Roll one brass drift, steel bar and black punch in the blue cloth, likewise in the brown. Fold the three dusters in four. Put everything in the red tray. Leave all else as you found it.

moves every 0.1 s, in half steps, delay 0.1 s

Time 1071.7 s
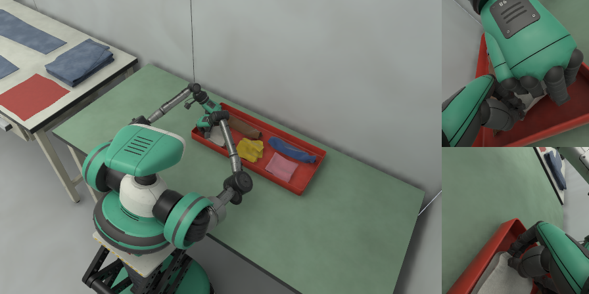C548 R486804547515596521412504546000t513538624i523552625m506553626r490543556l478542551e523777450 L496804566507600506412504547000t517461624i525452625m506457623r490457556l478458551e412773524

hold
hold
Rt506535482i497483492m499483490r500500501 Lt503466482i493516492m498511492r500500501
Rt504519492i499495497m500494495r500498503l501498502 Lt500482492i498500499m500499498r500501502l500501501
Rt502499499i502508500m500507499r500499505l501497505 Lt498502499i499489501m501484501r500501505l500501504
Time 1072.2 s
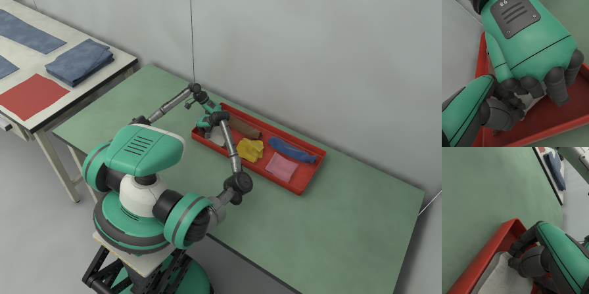C548 R486804547515596522411503546000t513538624i521552625m506553626r490543556l478542551e523778450 L497804566507600506411503546000t517461624i525452625m506456623r490457556l478458551e412773524

Rt502491500i503512500m500512500r500498505l501498507 Lt498510500i499485500m500482501r500502505l501502505
Rt502488501i502512500m500512501l500499506 Lt496514501i499486499m500480503r500501504
Rt501491501i501507500m500506501r500500502l500500503 Li500492500m500489502l500500502
Rt500497500i500501500m500501500r500500502l500500502 Lt499503501i500498500m500497501r500500502l500500502
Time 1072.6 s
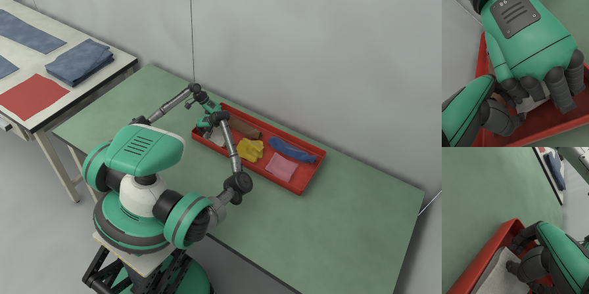C548 R486804547515596522411503546020t515530624i524565625m506565625r490541562l478539558e523778450 L497804566507600506411503546020t515470624i524435625m506435625r490459562l479460556e412773524

Rr500500502 Lr500500502
Rr500500502 Lr500500502l500500502
Rr500500502 Lr500500502
hold
Rr500499501 Lr500501501
R500496500 L498496499r500501501l501501501
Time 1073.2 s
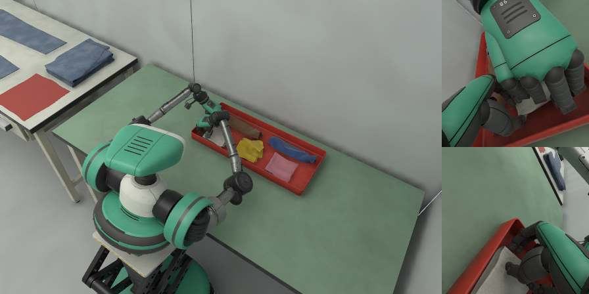C548 R486804547515596522411503546021t515529624i524565625m506565625r490541566l478539560e523778450 L497804566507600506411503546022t515471625i524435625m506435625r490459565l478460559e412773524

R500492500 L498492499
R498486499 L500486500
R499480497 L501480498
R499476497 L501476498
